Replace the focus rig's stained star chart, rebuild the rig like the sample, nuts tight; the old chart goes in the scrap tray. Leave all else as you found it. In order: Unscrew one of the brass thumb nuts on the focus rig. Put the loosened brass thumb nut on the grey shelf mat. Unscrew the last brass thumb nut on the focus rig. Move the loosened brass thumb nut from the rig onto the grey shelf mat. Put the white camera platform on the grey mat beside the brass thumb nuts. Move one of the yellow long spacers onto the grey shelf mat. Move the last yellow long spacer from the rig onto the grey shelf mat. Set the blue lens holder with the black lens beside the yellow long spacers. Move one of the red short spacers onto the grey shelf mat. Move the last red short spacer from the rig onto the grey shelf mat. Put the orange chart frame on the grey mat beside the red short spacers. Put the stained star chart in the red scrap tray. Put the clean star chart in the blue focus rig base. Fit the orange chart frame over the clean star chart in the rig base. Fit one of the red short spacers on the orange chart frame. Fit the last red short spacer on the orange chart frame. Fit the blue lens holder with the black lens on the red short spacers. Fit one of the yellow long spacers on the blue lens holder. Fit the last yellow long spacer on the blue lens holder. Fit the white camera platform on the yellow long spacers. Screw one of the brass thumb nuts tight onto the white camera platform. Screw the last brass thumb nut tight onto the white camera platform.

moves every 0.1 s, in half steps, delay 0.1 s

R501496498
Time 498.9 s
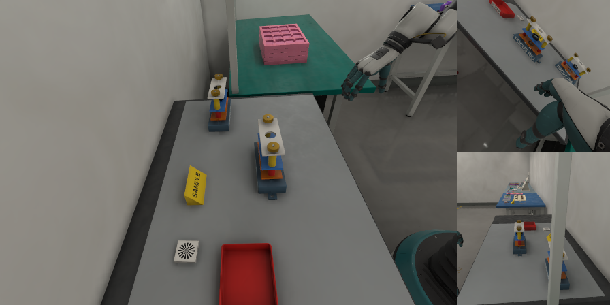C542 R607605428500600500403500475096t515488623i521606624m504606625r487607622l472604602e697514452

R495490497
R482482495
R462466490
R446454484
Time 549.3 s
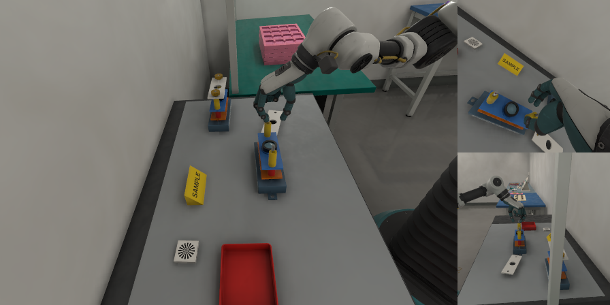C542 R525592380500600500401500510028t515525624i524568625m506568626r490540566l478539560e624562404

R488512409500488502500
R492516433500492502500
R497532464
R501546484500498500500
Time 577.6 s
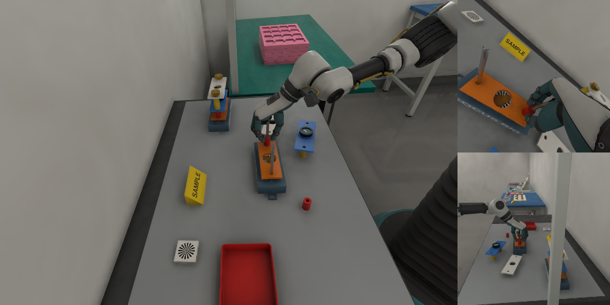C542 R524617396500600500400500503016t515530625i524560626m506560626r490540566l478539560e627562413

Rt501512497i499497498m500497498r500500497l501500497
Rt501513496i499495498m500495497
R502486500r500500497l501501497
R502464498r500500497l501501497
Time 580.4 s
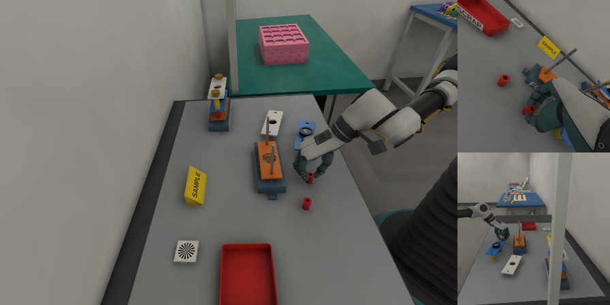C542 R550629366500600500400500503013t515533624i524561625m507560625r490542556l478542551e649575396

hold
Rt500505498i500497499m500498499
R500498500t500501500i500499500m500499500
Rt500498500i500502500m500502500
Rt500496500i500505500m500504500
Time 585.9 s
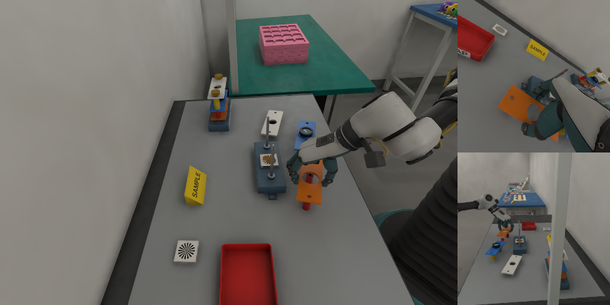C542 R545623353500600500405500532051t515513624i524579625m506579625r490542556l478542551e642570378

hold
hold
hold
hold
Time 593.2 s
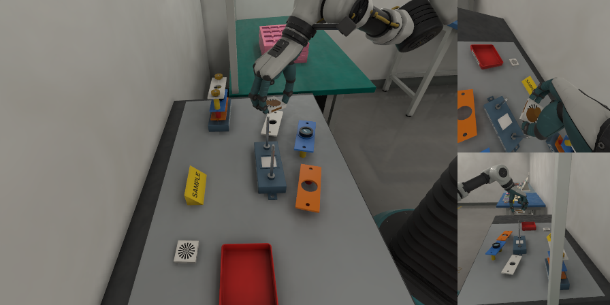C542 R524578379500600500411500455046t515515624i523576626m506576625r490541558l478542553e617553418

B503494514
B507488529
B510483544
B514478557
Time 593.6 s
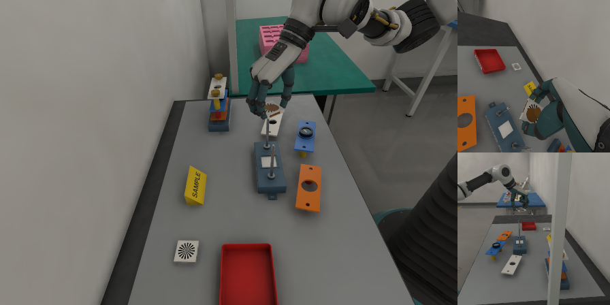C542 R520578368500600500414500448046t515515624i523576626m506576625r490541558l478542553e609553413

Rt499507500r500501499 B516474567
B518472572
B518472574
B518472572
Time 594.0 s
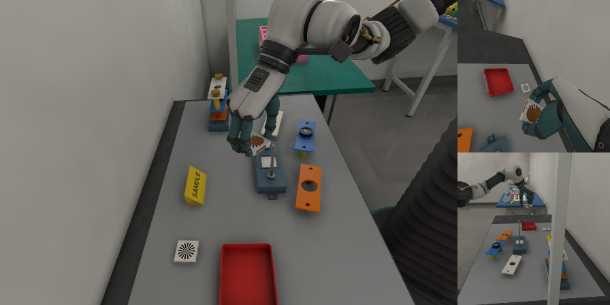C542 R508578336500600500427500432046t514515625i523576626m506576625r490542557l478542553e587553398

B517474567
B514478558
B511483547
B507488532
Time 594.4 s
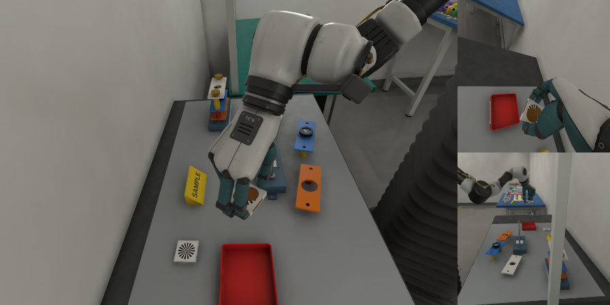C542 R504579306500600500439501420046t514515625i523576626m506576625r490542557l478542553e572553382

Rt502507499i500497499m500496499 B504494516
hold
hold
hold
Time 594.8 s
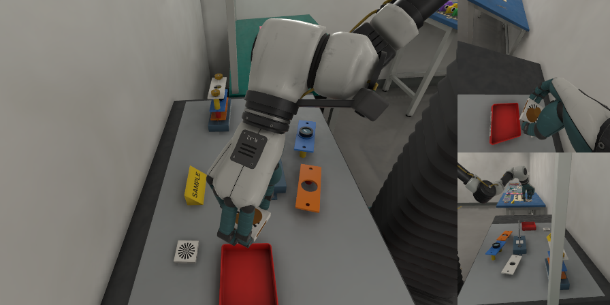C542 R505578302500600500442500419046t515515624i524576625m506576625r490542557l478542553e570553379

hold
hold
R500498500
hold
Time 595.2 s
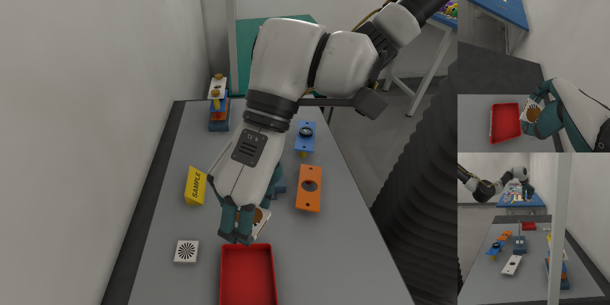C542 R505578302500600500442500419046t516515624i524576625m506576625r490542557l478542553e570553379

hold
hold
R504500500
R502510501e497512501
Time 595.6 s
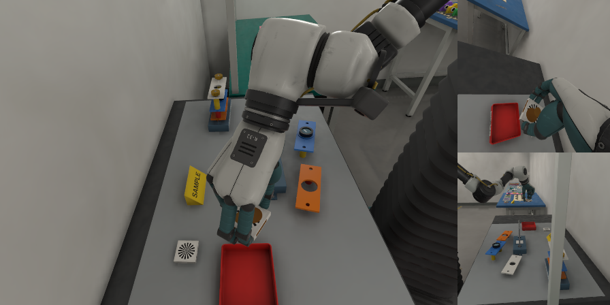C542 R505578302500600500442500419046t516515624i524576625m506576625r490542557l478542552e570553379

R502526501t499507500e496526502
R502540501e496542502
R503548499e498548503
R503552499e498550503
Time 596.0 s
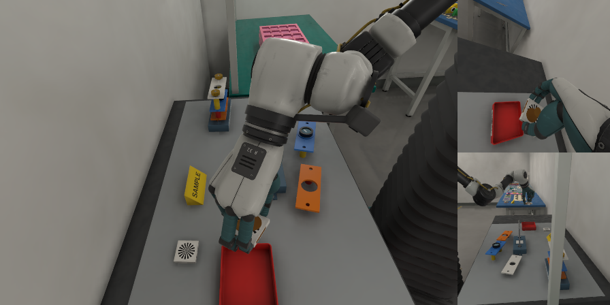C542 R505586302500600500442500419046t515514625i524576625m506576625r490542557l478542552e570560379

R503550499e498548503
R502544501e495546504
R502540501500500500500e492544505
R503542502e492546505
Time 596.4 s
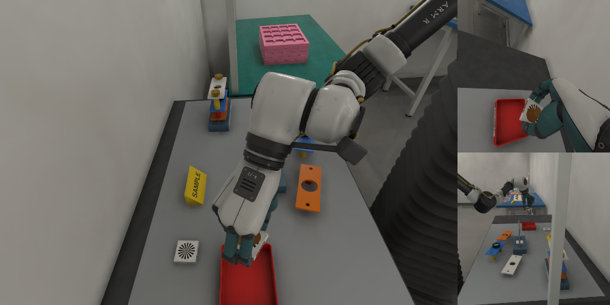C542 R505597302500600500442500419046t514514625i524576625m506576625r490542557l478542552e569569380

R504540500e492546505
R504540500e492546505
R502540501e492544505
R502542501e491544506
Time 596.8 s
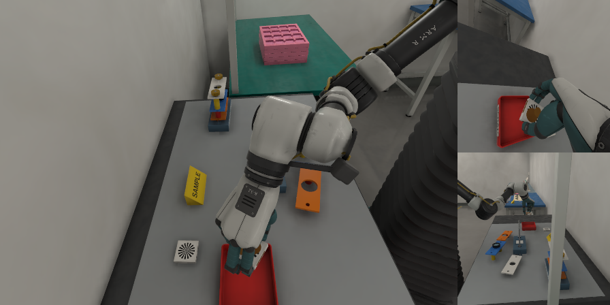C542 R505606302500600501442501419046t514514625i524576625m506576625r490542557l478542552e568579381

R502542501t501507499m499496499e491544506
R503542499e491544506
R503540499e491544506
R503540502e490544508
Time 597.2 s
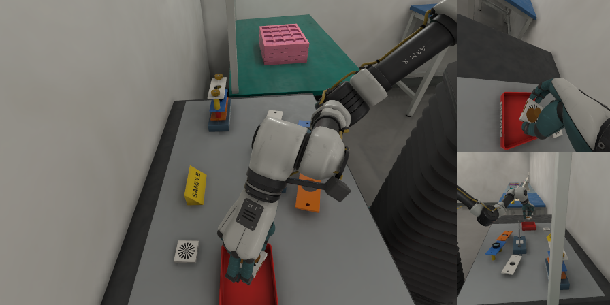C542 R505615302500600500442501419046t515514625i524576625m506576625r490542557l478542552e567588382

R503536502e489540510
R502528501e486536510
R502516501e486528507
hold
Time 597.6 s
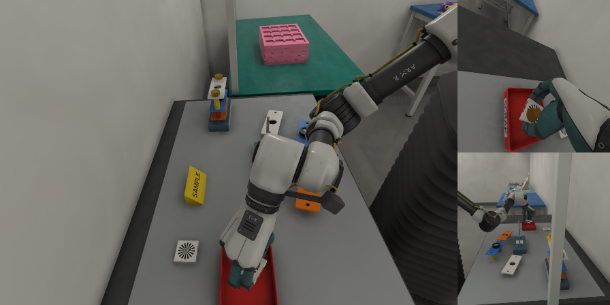C542 R505621302500600501442501419046t515514625i524576625m506576625r490542557l478542552e565595383

hold
hold
hold
hold
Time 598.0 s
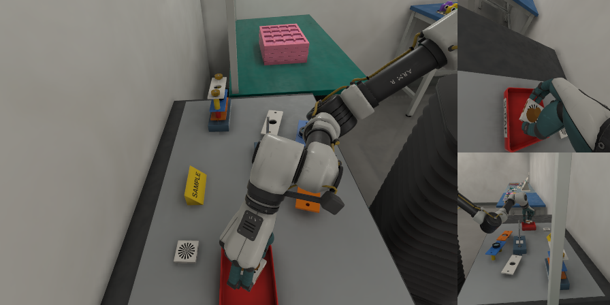C542 R505621302500600500442500419046t515514625i524576625m506576625r490542557l478542552e564595384

R503502499
R505510496499500502500
R506522494
R508540495
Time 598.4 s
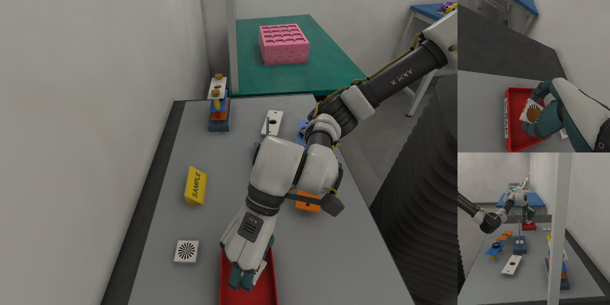C542 R505623301500600500442500419046t515514625i524576625m506576625r490542557l478542552e565597383

R504548498
R504544500
R502530501
R502514501
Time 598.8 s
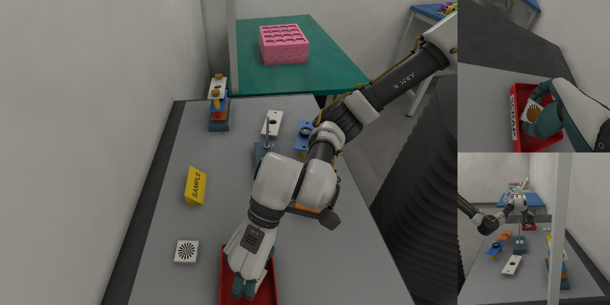C542 R505631301500600500442500419046t515514625i524576625m506576625r490542557l478542552e569600382

hold
hold
Rt500505499i500498500m500497499
Rt500502500i500499500m500499500
Rt500499500i500501500m500501500
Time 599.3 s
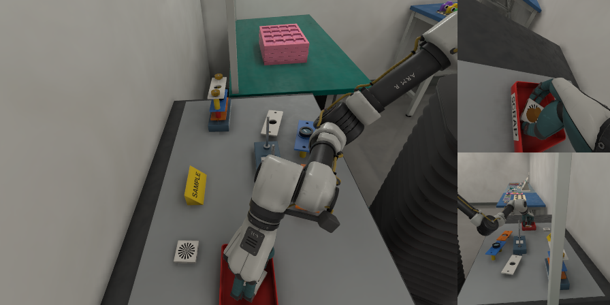C542 R505632301500600500442500419047t515514624i524576625m506576625r490542557l478542552e569600382

Rt500497500i500503500m500503500
Rt500497500i500504500m500504500
R503498502t500497500
R503480502
R503460502t500494500i500504500m500505500r500499501l500499501
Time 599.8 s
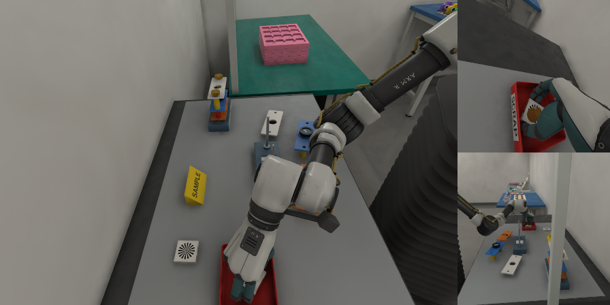C542 R505631301500600500442500419054t515511624i524580625m506580625r490542557l478542552e569600382

R499446502t500497500i500504500r500500502l500498503
R495450504500506500500t500499500r500498506l500499503
R476466511500520500500l501499505
R455484519500538500500r500500504l501499504
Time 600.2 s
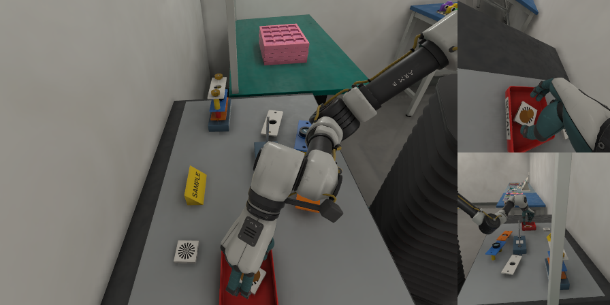C542 R503623302500600500438500422060t515509624i524584625m506584625r490540562l478540556e565597382

R427494529500558500500m501500500r500500502
R410498537500574500500r500500502
R400498541500582500500r500500502l500500501
R396500543502584501500r500500502
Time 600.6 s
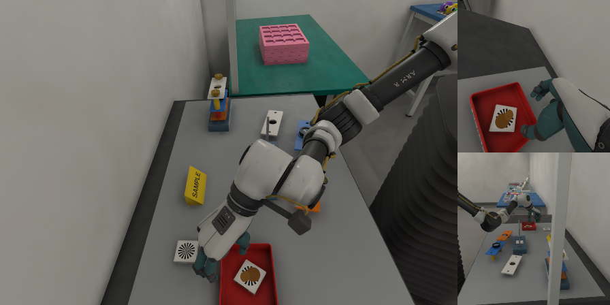C542 R487623308501600500410500456060t515509624i524584625m507584625r490540565l478539559e564595374

R400508541501580503500
R412520537501572503500
R443528525501550503500
R469528516502530501500
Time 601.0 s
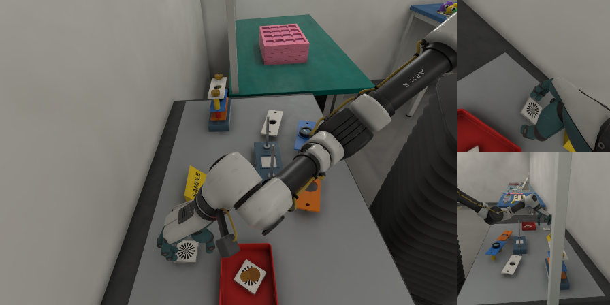C542 R470627315500600499400500501060t515509624i524584625m507584625r490540566l478539559e562590359

R490518508
hold
hold
hold
